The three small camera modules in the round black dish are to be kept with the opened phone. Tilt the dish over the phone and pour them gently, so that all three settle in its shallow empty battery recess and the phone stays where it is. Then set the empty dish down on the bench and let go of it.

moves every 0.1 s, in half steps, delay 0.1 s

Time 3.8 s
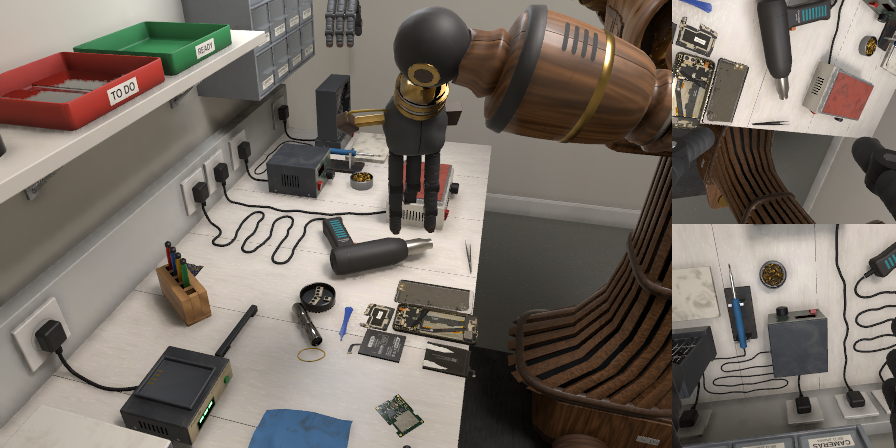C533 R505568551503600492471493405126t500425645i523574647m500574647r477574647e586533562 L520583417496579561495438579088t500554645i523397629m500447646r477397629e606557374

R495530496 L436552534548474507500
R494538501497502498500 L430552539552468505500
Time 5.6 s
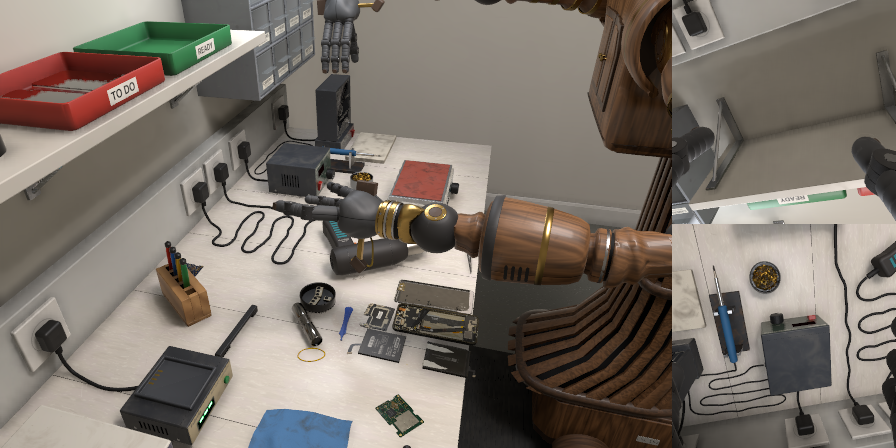C533 R502582551504599487469489406126t500425645i523574647m500574647r477574647e584545564 L481609436406505533467470410088t500554645i523397629m500448646r477397629e617603386

L507506498540456478500
L506504495538454476500
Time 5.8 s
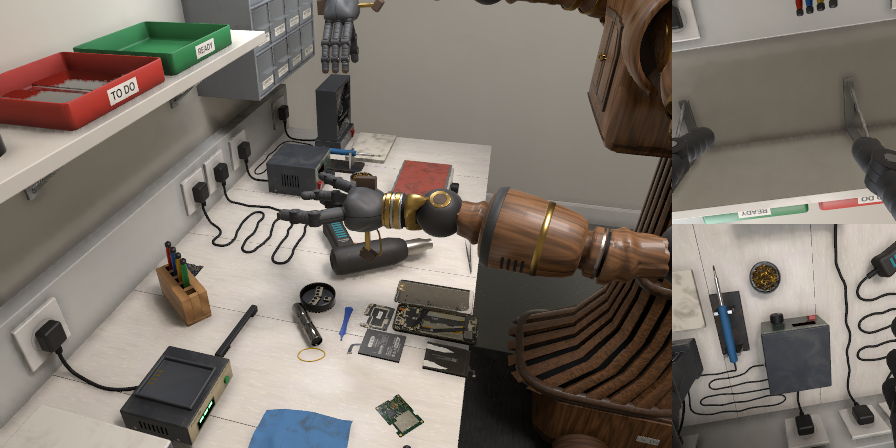C533 R502582551504599487469489406126t500425645i523574647m500574647r477574647e584545564 L482610436402511514485491402088t500554645i523397629m500448646r477397629e617607389

L506502492538454476500
L505504494537454478500
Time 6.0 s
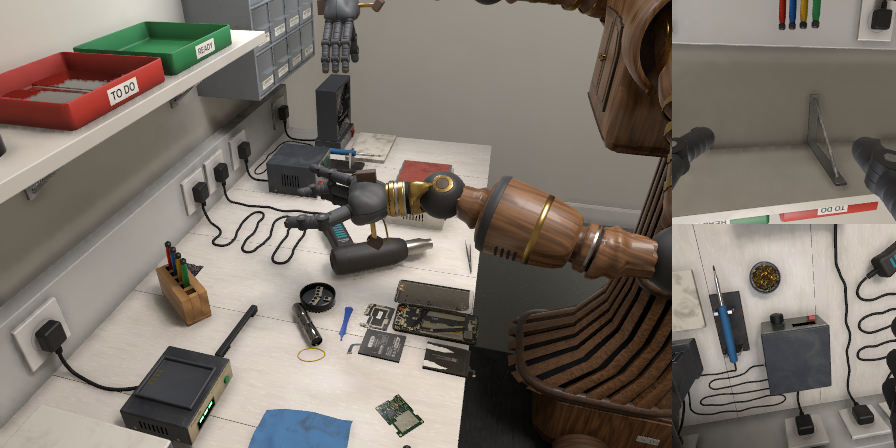C533 R502582551504599487469489406126t500425645i523574647m500574647r477574647e584545564 L482610435401516503497502400088t500554645i523397629m500448646r477397629e616612394

L505506494535454477500
L502508497537454475500
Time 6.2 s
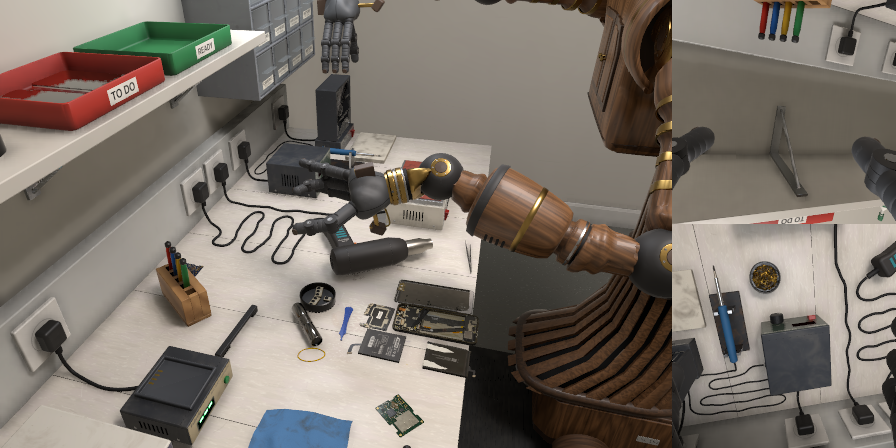C533 R502582551504599487469489406126t500425645i523574647m500574647r477574647e584545564 L483611434405528486520519404088t500554645i523397629m500448646r477397629e613618402

L499512502538454474500
L495518509539454469500
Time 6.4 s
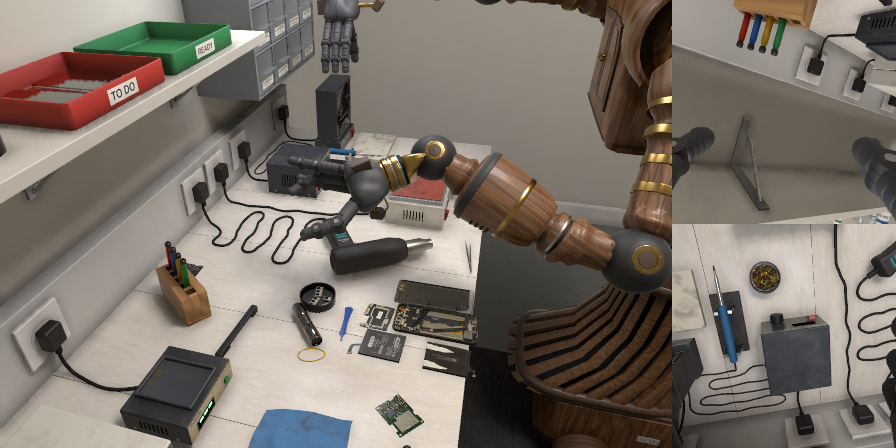C533 R502582551504599487469489406126t500425645i523574647m500574647r477574647e584545564 L483612435412540475538530413088t500554645i523397629m500448646r477397629e607623412

L492524517540454468500
L491530525538456466500
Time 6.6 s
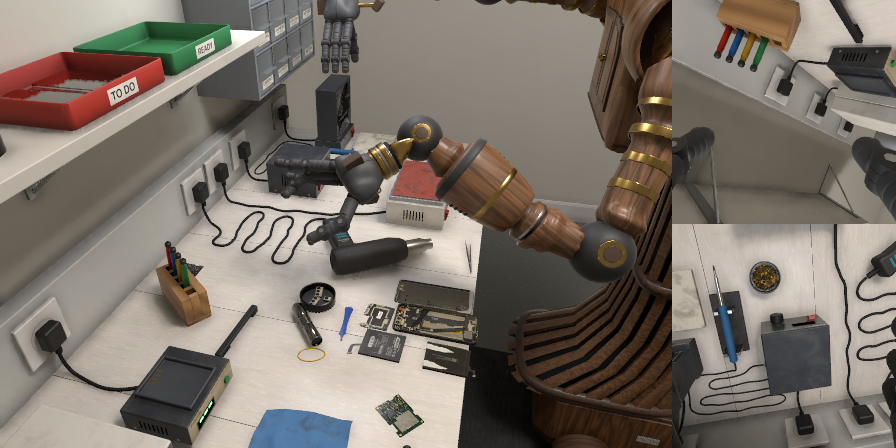C533 R502582551504599487469489406126t500425645i523574647m500574647r477574647e584545564 L482616437423555468556536426088t500554645i523397629m500448646r477397629e599626424

L488538531537456465500
L489542534534456463500
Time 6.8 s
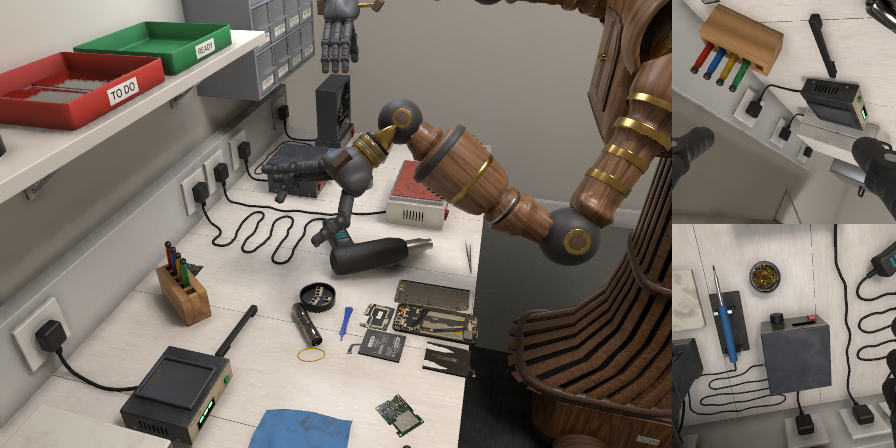C533 R502582551504599487469489406126t500425645i523574647m500574647r477574647e584545564 L481620441437569465572537442088t500554645i523397629m500448646r477397629e590625435

L492546534529454462500
L497548530525452464500
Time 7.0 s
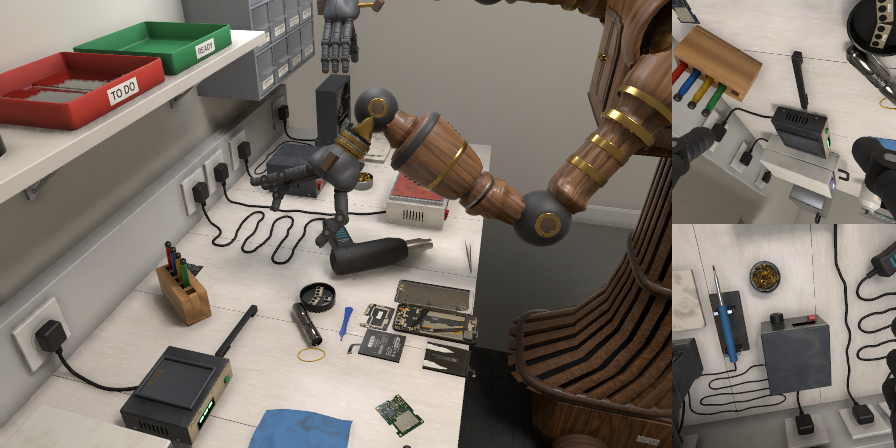C533 R502582551504599487469489406126t500425645i523574647m500574647r477574647e584545564 L480624444450578464583532455088t500554645i523397629m500448646r477397629e582621445

L503550525520454465500
R502500497 L508546519513456467500
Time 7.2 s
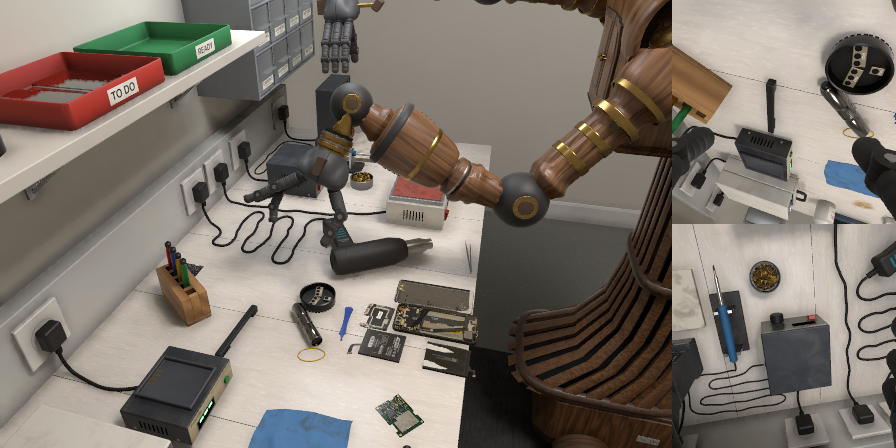C533 R502582551504599487469489406126t500425645i523574647m500574647r477574647e584545564 L481630447468587463593523473088t500554645i523397629m500448646r477397629e576616452

L513538513508460470500
L517530508505466476500
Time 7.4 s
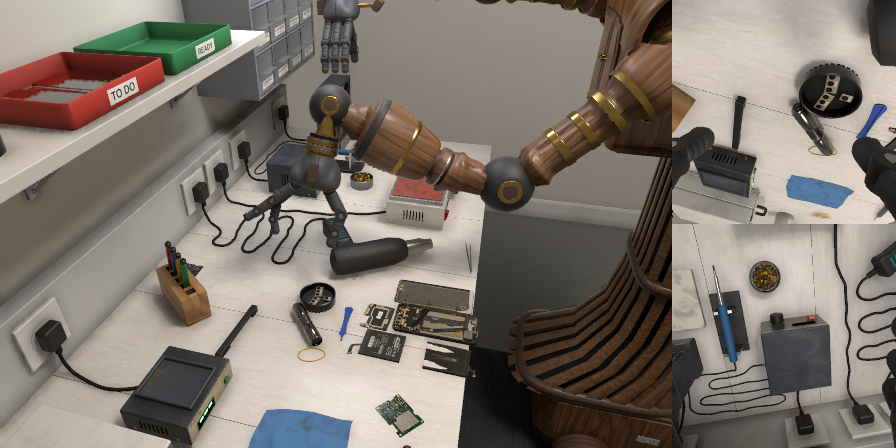C533 R502582551504599487469489406126t500425645i523574647m500574647r477574647e584544564 L483635449487591461599510492088t500554645i523397629m500448646r477397629e571611456

L516524505502474481500
L510516503500482487500
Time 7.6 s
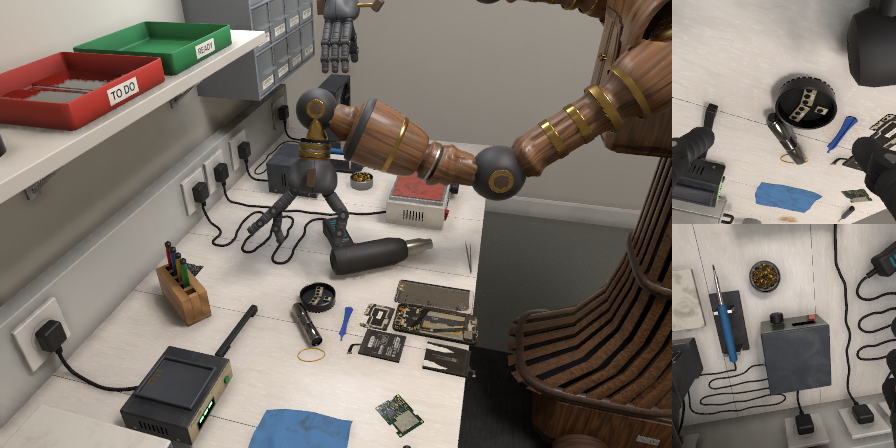C533 R502582551504599487469489406126t500425645i523574647m500574647r477574647e584544564 L484636450495592461600505499088t500554645i523397629m500448646r477397629e568607458

L506508499
hold
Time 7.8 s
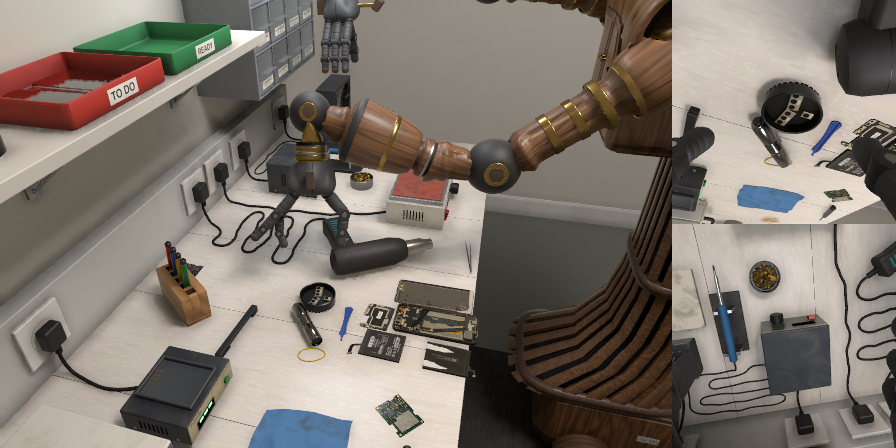C533 R502582551504599487469489406126t500425645i523574647m500574647r477574647e584544564 L485637450499592461600503503088t500554645i523397629m500448646r477397629e567606459

hold
hold
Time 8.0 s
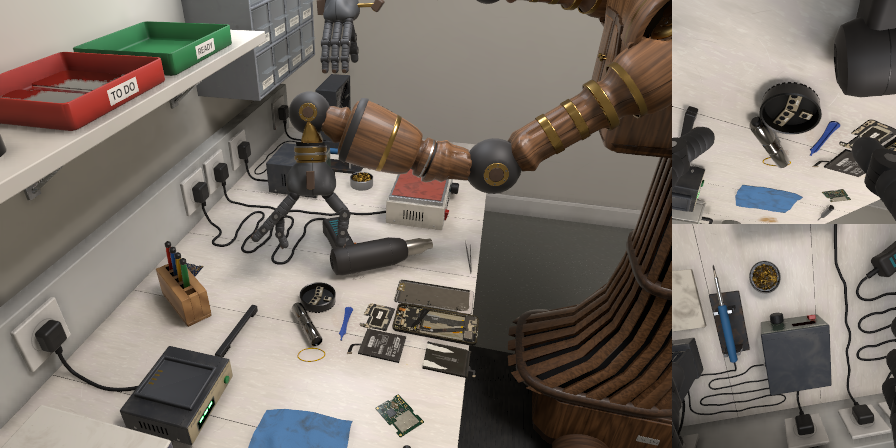C533 R502582551504599487469489406126t500425645i523574647m500574647r477574647e584544564 L485637450498592461600503503088t500554645i523397629m500448646r477397629e568606459

hold
hold
R504502495 L498502499
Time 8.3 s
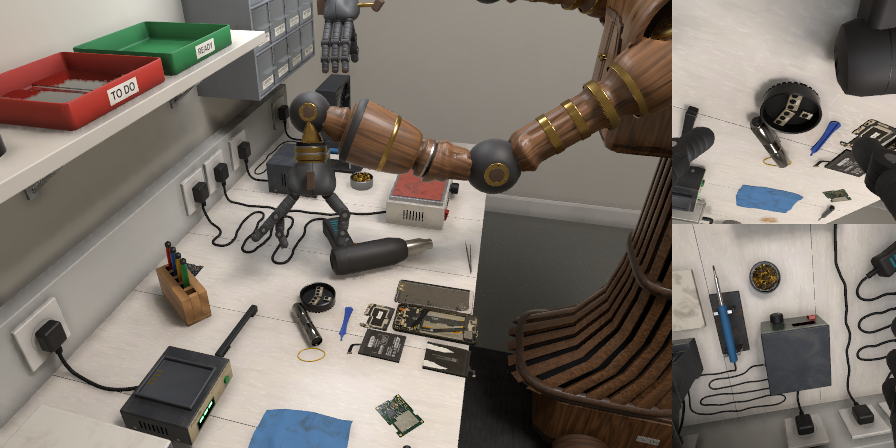C533 R502582551504599487469489406126t500425645i523574647m500574647r477574647e584544564 L485637450498592461600503503088t500554645i523397629m500448646r477397629e568606459

hold
hold
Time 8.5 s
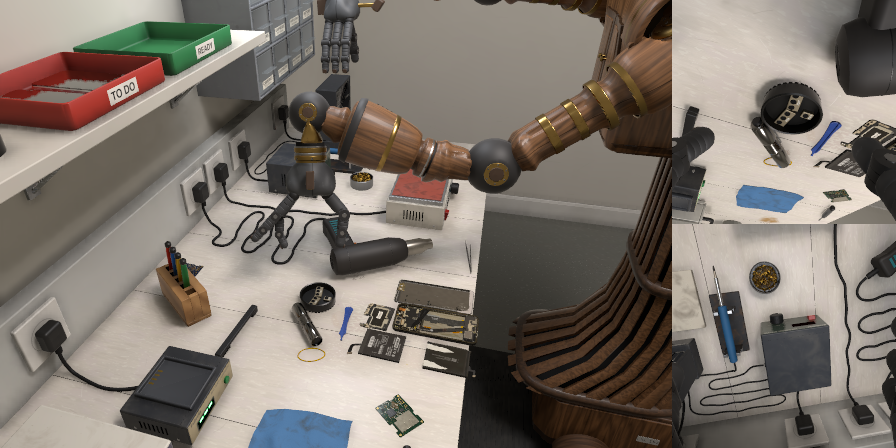C533 R502582551504599487469489406126t500425645i523574647m500574647r477574647e584545564 L484637450498592461600503503088t500554645i523397629m500448646r477397629e567606459

hold
L505516476490500500500
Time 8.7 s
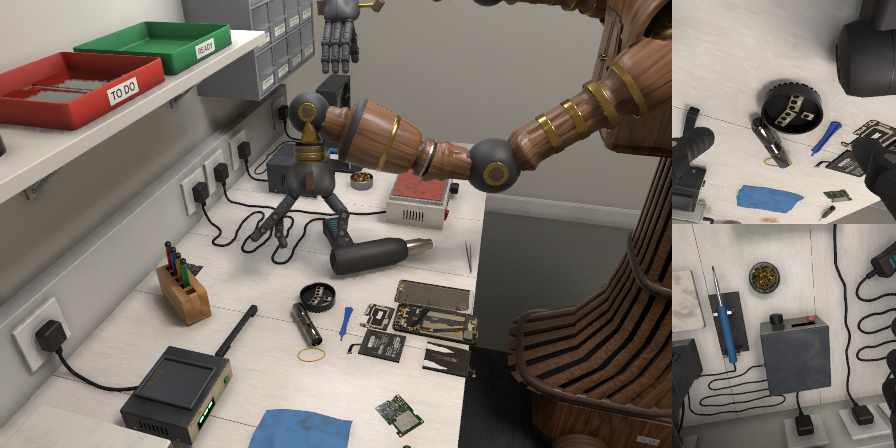C533 R502582551504599487469489406126t500425645i523574647m500574647r477574647e584545564 L484637450498592461600503503088t500554645i523397629m500448646r477397629e567606459

L510532455480498500500
L512546449474498501500
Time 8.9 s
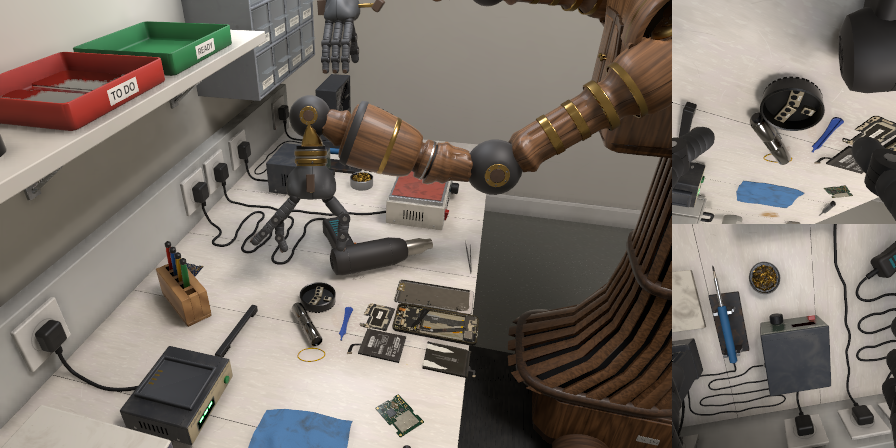C533 R502582551504599487469489406126t500425645i523574647m500574647r477574647e584545564 L486641444499588452600503503088t500554645i523397629m500448646r477397629e569608458

L508552453472500501500
L508554466474500501500
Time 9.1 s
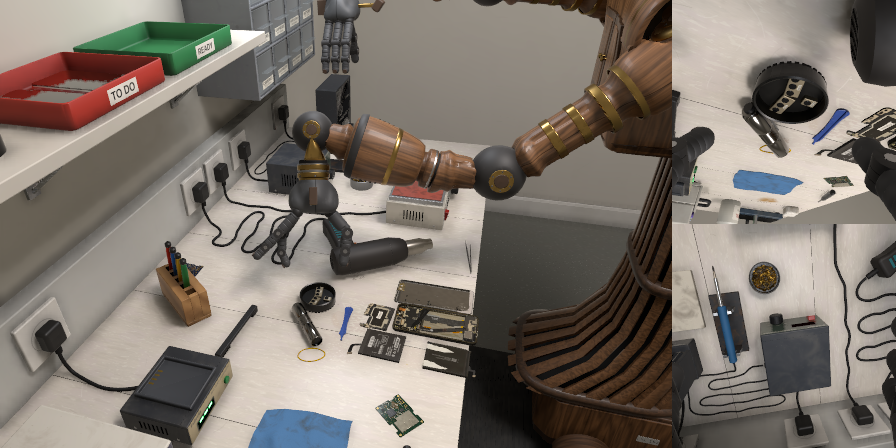C533 R502582551504599487469489406126t500425645i523574647m500574647r477574647e584545564 L486647439499582443600503503088t500554645i523397629m500448646r477397629e571610458

L506550479480500500500
L504548488490500500500
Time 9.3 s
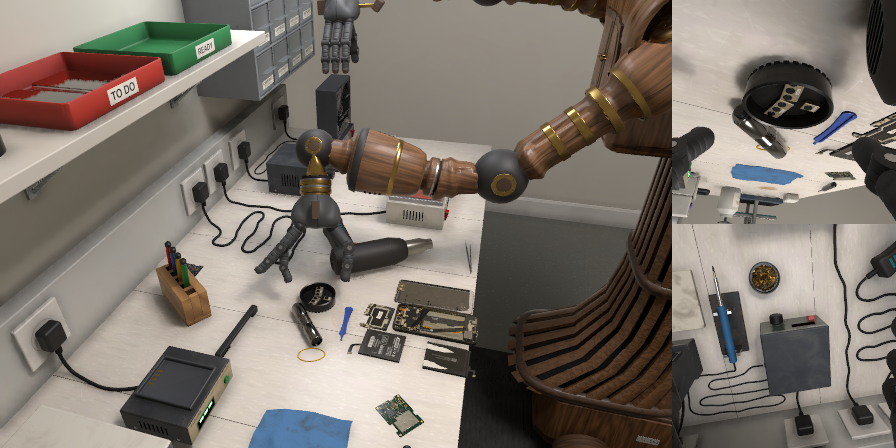C533 R502582551504599487469489406126t500425645i523574647m500574647r477574647e584545564 L487651438499579438600503503088t500554645i523397629m500448646r477397629e572612459

L500540493
L501522496
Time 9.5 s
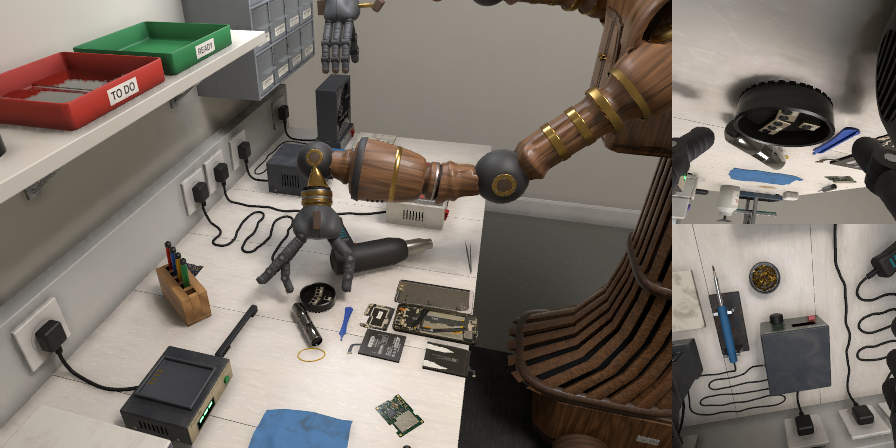C533 R502582551504599487469489406126t500425645i523574647m500574647r477574647e584545564 L487656437499578437600503503088t500554645i523397629m500448646r477397629e572612459

L501508498
hold
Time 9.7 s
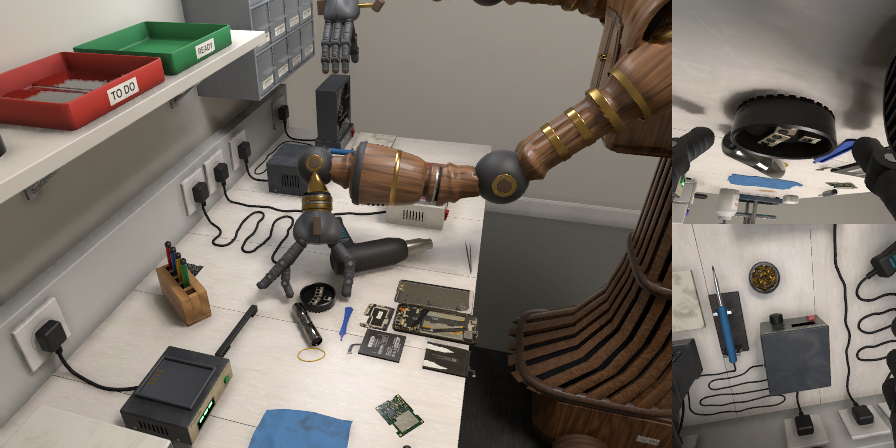C533 R502582551504599487469489406126t500425645i523574647m500574647r477574647e584545564 L487657437499578437600503503088t500554645i523397629m500448646r477397629e572612459

hold
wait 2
L500504497
